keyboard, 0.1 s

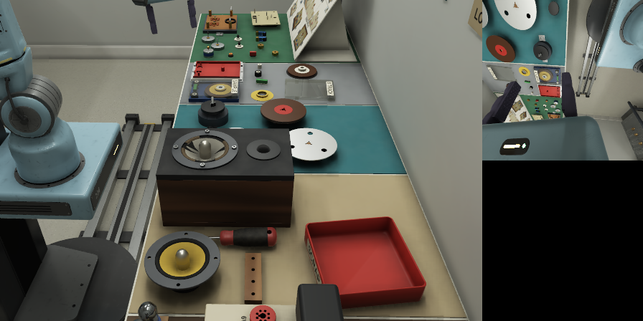R -180 377 979, 9 99 -6, -97 7 -21, 72. Base. Camera 641, 0 60 80, 100 1 0

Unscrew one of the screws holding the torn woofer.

B 0 -2 0.0
